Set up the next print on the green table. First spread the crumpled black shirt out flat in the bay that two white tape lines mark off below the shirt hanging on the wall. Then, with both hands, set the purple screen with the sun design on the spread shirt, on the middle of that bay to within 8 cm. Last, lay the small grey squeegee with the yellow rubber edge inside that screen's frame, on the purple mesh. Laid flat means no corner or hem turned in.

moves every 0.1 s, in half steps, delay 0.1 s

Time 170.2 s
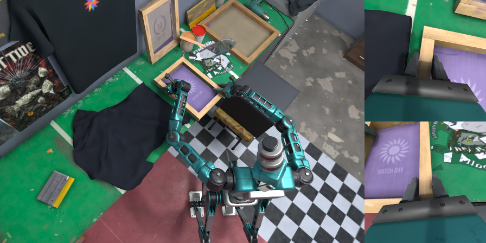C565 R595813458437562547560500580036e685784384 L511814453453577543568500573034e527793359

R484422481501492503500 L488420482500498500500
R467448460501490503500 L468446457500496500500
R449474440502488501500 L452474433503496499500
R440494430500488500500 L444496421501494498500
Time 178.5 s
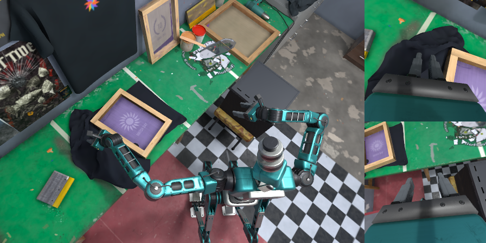C565 R608769395447571547567500574062e708751376 L413806352430567524534501594012e503768285

L461518412504480510500
L461518412502482510500
L461516410502482512500
L463516411504480512500e506500481
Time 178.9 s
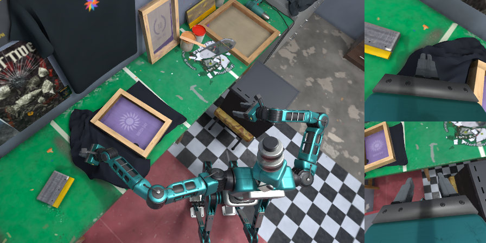C565 R608769395447571547567500574062e708751376 L405809334423561516521501598003e504765280

L467516417504482512500e505504483
L478510448501488507500
hold
hold
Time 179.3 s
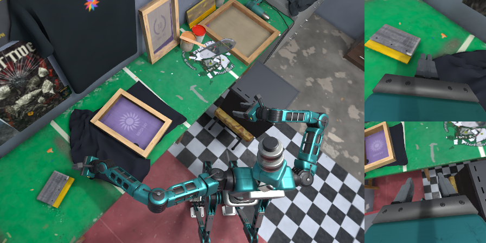C565 R608769395447571547567500574062e708751376 L399812320417555509510500599003e506765277

hold
hold
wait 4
L466526499
L434550497501498498500
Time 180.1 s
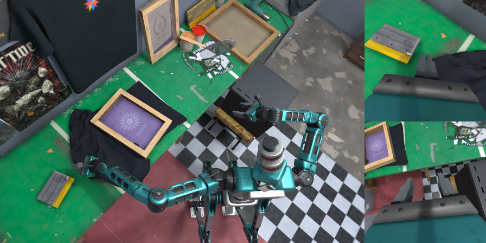C565 R608769395447571547567500574062e708751376 L398813320417556509510500599003e504767280

L451558499
L485548494
L509528478499496502500
L522510462499494502500
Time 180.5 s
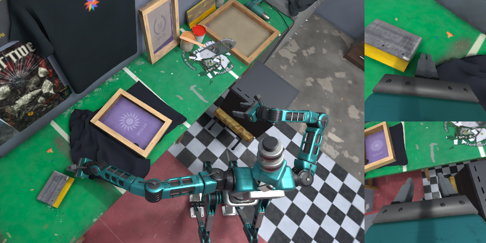C565 R608769395447571547567500574062e708751376 L391824319418556508509500600003e502773287

L526500452500494500500
L525500450501492498500
L521502450500492500500
L518502447500492500500
